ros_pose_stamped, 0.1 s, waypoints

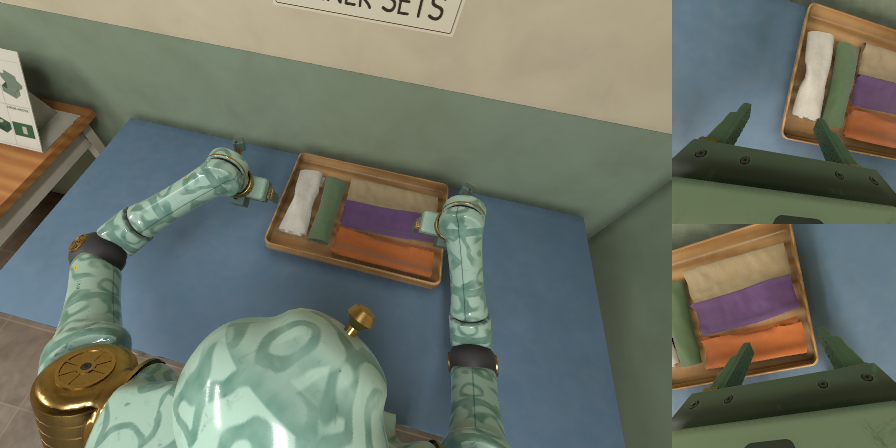R 590 -209 168, 41 0 -91, 1 -100 0, 90. L 567 247 182, 44 0 -90, 1 -100 1, 89. Base. Camera 110 -39 874, 52 9 -85, 25 -97 5
right_pose: {position: {x: 0.5905, y: -0.2090, z: 0.1684}, orientation: {x: -0.977, y: -0.003, z: -0.211, w: 0.002}}
right_gripper: {position: 0.0902}
left_pose: {position: {x: 0.5669, y: 0.2475, z: 0.1815}, orientation: {x: 0.974, y: 0.008, z: 0.224, w: 0.003}}
left_gripper: {position: 0.0886}
base: {forward: 0.0000, left: 0.0000, turn_left: 0.000}

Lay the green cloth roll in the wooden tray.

right_pose: {position: {x: 0.5721, y: -0.2248, z: 0.1771}, orientation: {x: -0.978, y: -0.001, z: -0.210, w: -0.004}}
right_gripper: {position: 0.0908}
left_pose: {position: {x: 0.5670, y: 0.2467, z: 0.1816}, orientation: {x: 0.975, y: 0.001, z: 0.224, w: 0.004}}
base: {forward: 0.0000, left: 0.0002, turn_left: 0.000}
